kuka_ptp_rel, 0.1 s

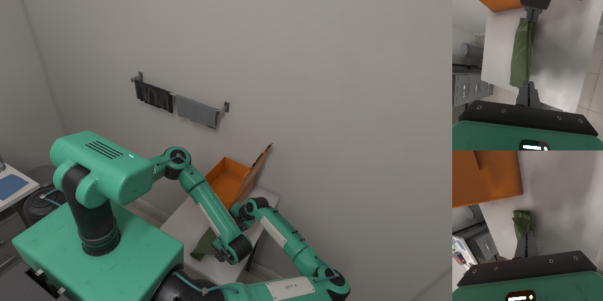R joints 70 44 -85 103 91 -60 53, 563 -107 84, -1 49 -87, 1 -87 -49, 2. L joints 92 -19 -112 90 -93 100 -75, 410 -132 98, 26 48 -84, 1 -87 -49, 2. Torso joints 652. Base. Camera -138 -368 1063, 72 33 -61, 49 -87 10

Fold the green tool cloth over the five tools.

R: PTP_REL {A1 -0.57, A2 0.50, A3 0.27, A4 -0.12, A5 0.61, A6 0.59, A7 -1.09}
R: GRIP(2.5)
L: PTP_REL {A1 -0.48, A2 -1.00, A3 -0.56, A4 -1.43, A5 0.13, A6 0.39, A7 -0.43}
L: GRIP(3.3)
